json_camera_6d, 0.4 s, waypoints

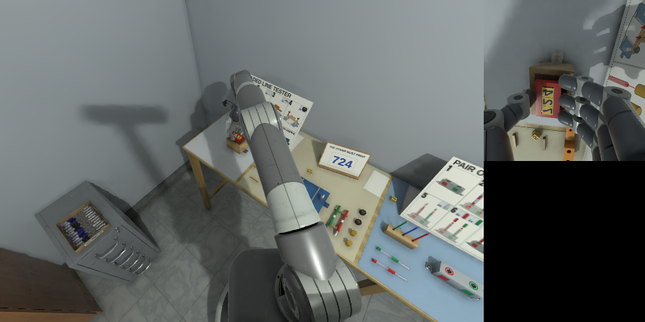R -13 -153 1072, -5 65 76, 60 -59 54, 33, tips 0 -55 176, 30 1 171, 0 1 171, -30 1 171. Base. Camera 846, 0 -61 -79
{"arm": {"position": [-0.013, -0.153, 1.072], "rotation": [-0.799, -0.482, 0.359, 0.600, -0.591, 0.540], "gripper": 0.033, "thumb": [0.000, -0.055, 0.176], "index": [0.030, 0.001, 0.171], "middle": [0.000, 0.001, 0.171], "ring": [-0.030, 0.001, 0.171]}, "base": [0.000, 0.000, 0.000]}

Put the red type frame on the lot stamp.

{"arm": {"position": [-0.013, -0.151, 1.073], "rotation": [-0.799, -0.471, 0.373, 0.601, -0.613, 0.513], "gripper": 0.018, "thumb": [0.000, -0.046, 0.175], "index": [0.030, -0.003, 0.169], "middle": [0.000, -0.003, 0.169], "ring": [-0.030, -0.002, 0.170]}, "base": [0.000, 0.000, 0.000]}
